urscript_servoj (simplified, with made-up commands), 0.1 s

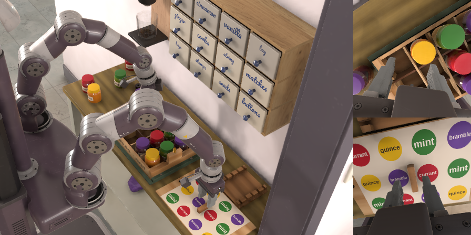R joints 31 19 25 97 1 39 -32, 391 -388 58, 1 1 -100, 0 -100 -1, 36. L joints -19 14 24 93 9 35 -29, 471 26 116, 18 -16 -97, -66 -75 0, 58. Torso joints 550. Base. Camera -298 -1073 1357, 45 56 -70, 81 -59 4
right: servoj([0.5458, 0.3352, 0.4394, 1.6907, 0.0139, 0.6731, -0.5521])
right: rq_move(158)
left: servoj([-0.3318, 0.2509, 0.4240, 1.6309, 0.1535, 0.6132, -0.5054])
left: rq_move(98)
set_torso([0.550])
set_base([0.000, 0.000, 0.0000])

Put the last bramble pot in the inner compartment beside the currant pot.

right: servoj([0.5453, 0.3364, 0.4391, 1.6895, 0.0132, 0.6733, -0.5510])
left: servoj([-0.2168, 0.2004, 0.4410, 1.6855, 0.1541, 0.5928, -0.5008])
set_base([0.000, 0.000, -0.0004])
